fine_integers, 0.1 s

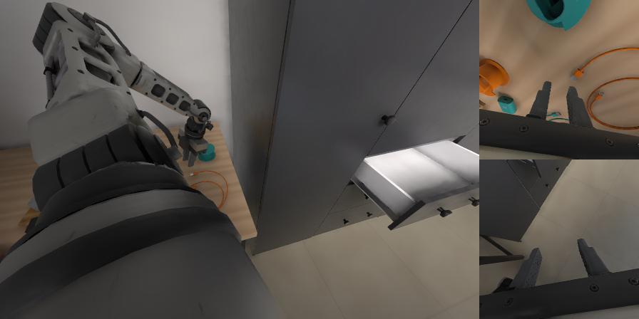R 414 -216 271, 48 23 -85, 43 -90 0, 58. L 180 580 184, -32 12 -94, 20 -96 -19, 26. Base. Head 57 42. Camera 86 70 623, 41 62 -67, 84 -55 0
41386,-21620,27107,-28377,-6358,-8138,5752,18023,57964,18425,-29261,-3369,4634,2619,0,0,0,9933,7344

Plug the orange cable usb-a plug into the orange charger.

41389,-21595,27108,-28362,-6383,-8116,5752,18757,56674,18149,-30378,-327,4233,2619,-3,8,2,9920,7341
